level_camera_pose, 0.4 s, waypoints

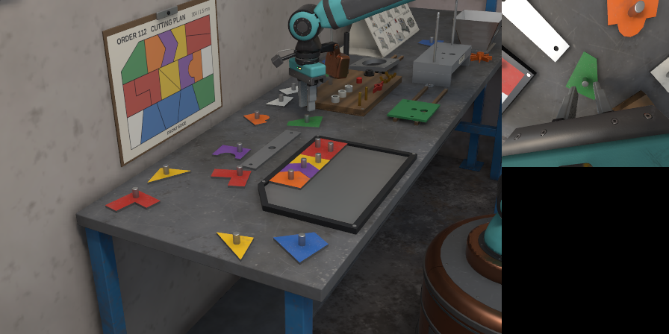R 130 627 1662, 0 100 0, -49 0 87, 30. Base. Camera 1465, -2 44 90, 100 4 0
R533657666500600500451500587030 B500500500

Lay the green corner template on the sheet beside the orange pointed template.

R533666665
